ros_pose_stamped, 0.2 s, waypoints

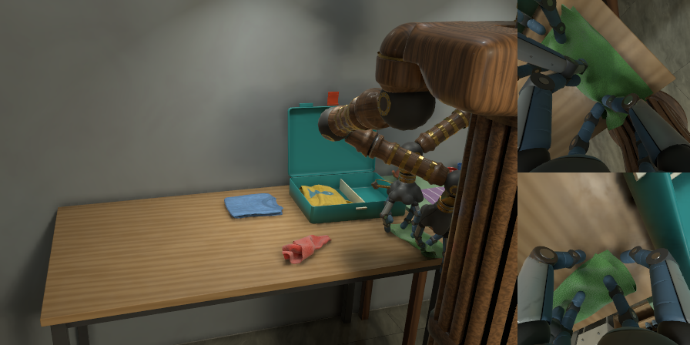R 533 -109 22, 0 0 -100, 15 -99 0, 50, tips 0 -58 179, 54 0 179, 0 12 179, -70 1 179. L 369 -104 34, 36 0 -93, 0 -100 0, 0, tips 0 9 178, 68 -2 179, 1 -11 178, -115 0 177. Base. Camera -897 902 872, 89 -28 -37, -29 -96 3
right_pose: {position: {x: 0.5330, y: -0.1086, z: 0.0216}, orientation: {x: 0.997, y: 0.077, z: -0.002, w: 0.000}}
right_gripper: {position: 0.0504}
right_thumb: {thumb_x: 0.0000, thumb_y: -0.0576, thumb_z: 0.1790}
right_index: {index_x: 0.0543, index_y: -0.0001, index_z: 0.1790}
right_middle: {middle_x: -0.0002, middle_y: 0.0124, middle_z: 0.1790}
right_ring: {ring_x: -0.0700, ring_y: 0.0005, ring_z: 0.1787}
left_pose: {position: {x: 0.3688, y: -0.1041, z: 0.0344}, orientation: {x: 0.983, y: 0.000, z: 0.182, w: 0.001}}
left_gripper: {position: 0.0003}
left_thumb: {thumb_x: 0.0000, thumb_y: 0.0094, thumb_z: 0.1782}
left_index: {index_x: 0.0681, index_y: -0.0016, index_z: 0.1794}
left_middle: {middle_x: 0.0005, middle_y: -0.0106, middle_z: 0.1780}
left_ring: {ring_x: -0.1147, ring_y: 0.0000, ring_z: 0.1768}
base: {forward: 0.0000, left: 0.0000, turn_left: 0.000}

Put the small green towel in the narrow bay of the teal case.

right_pose: {position: {x: 0.5331, y: -0.1092, z: 0.0186}, orientation: {x: 0.997, y: 0.075, z: 0.001, w: 0.001}}
right_gripper: {position: 0.0497}
right_thumb: {thumb_x: 0.0000, thumb_y: -0.0577, thumb_z: 0.1790}
right_index: {index_x: 0.0547, index_y: -0.0001, index_z: 0.1790}
right_middle: {middle_x: -0.0002, middle_y: 0.0123, middle_z: 0.1791}
right_ring: {ring_x: -0.0699, ring_y: -0.0002, ring_z: 0.1788}
left_pose: {position: {x: 0.3689, y: -0.1042, z: 0.0351}, orientation: {x: 0.983, y: -0.002, z: 0.184, w: 0.001}}
left_gripper: {position: 0.0000}
left_thumb: {thumb_x: 0.0000, thumb_y: 0.0052, thumb_z: 0.1760}
left_index: {index_x: 0.0694, index_y: 0.0000, index_z: 0.1793}
left_middle: {middle_x: 0.0004, middle_y: -0.0030, middle_z: 0.1736}
left_ring: {ring_x: -0.1140, ring_y: 0.0000, ring_z: 0.1763}
